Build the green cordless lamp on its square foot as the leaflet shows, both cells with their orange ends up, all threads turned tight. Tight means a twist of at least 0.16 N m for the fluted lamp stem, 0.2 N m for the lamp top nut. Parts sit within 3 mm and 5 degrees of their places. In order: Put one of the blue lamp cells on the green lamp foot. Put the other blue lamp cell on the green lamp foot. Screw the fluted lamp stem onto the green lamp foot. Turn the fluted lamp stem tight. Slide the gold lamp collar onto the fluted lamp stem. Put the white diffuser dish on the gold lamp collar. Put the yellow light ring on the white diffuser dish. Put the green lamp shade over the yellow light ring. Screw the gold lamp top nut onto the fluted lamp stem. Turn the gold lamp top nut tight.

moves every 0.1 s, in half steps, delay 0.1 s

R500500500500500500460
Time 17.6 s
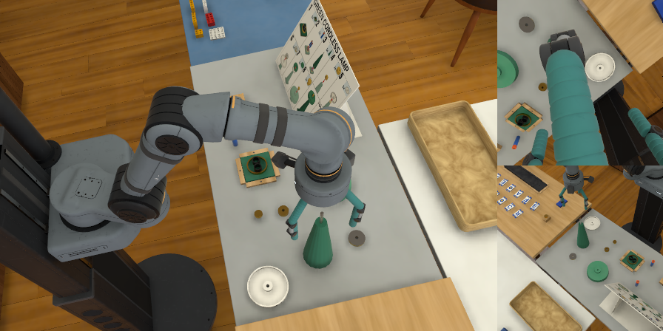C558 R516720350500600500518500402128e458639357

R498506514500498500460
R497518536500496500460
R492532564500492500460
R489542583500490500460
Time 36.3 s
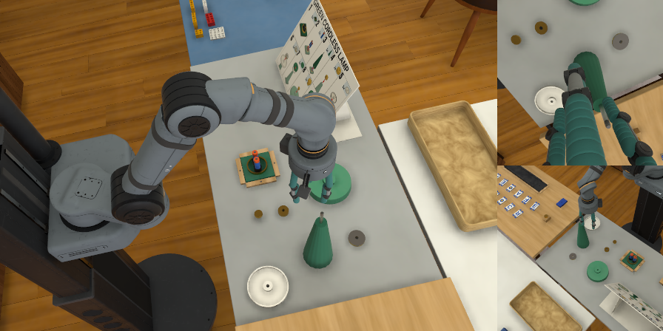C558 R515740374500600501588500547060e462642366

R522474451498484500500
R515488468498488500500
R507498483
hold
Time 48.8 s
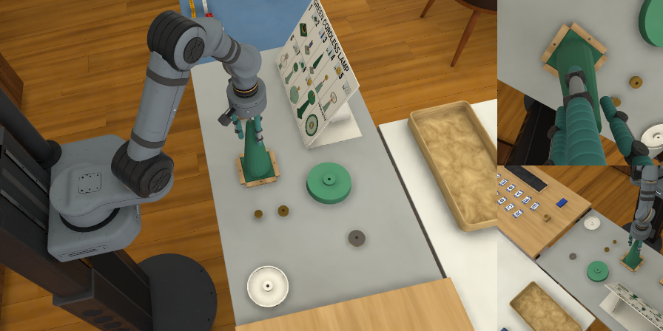C558 R479764438500600500599500511053e453645410

R500500500500390500500
R500500500500390500500
R500500500500400500483
hold
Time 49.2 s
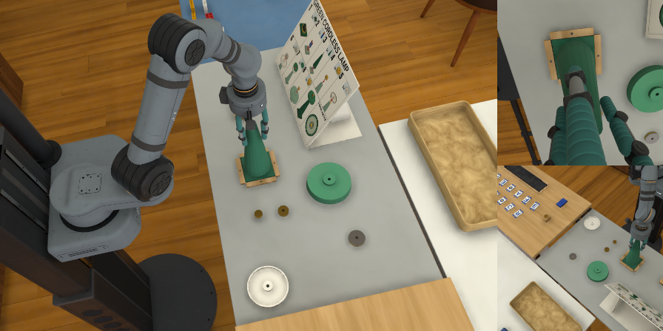C558 R479764438500600500560500580053e453646409

R500500500500504500500
R500500500500558500500
R500502498500594500500
R500502498500608500500
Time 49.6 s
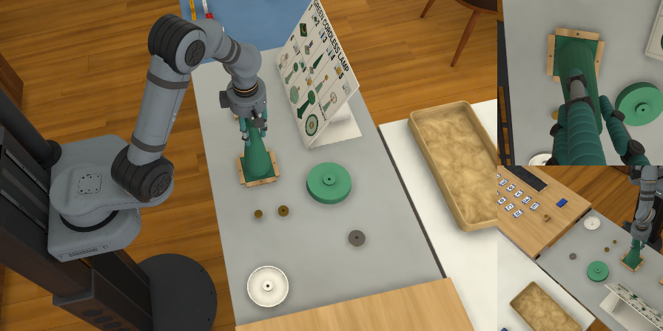C558 R479764438500600500556500583045e453646409

R500502498500608502500
R500500498500610502500
R500500498500610502500
R500502500500608502500
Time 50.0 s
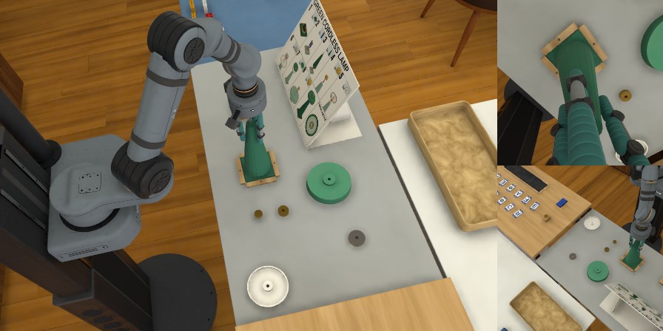C558 R479764438500600501599500516044e453645410

R500502500498608500500
R500502500500608500500
R500502498500608500500
R500502500500608500500
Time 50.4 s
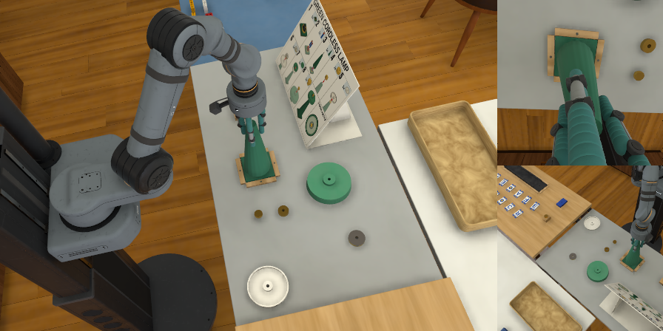C558 R479764438500600500579500439044e453645411

R502502500500610500500
R502502500500610500500
R502502500500608500500
R502502500500608500500
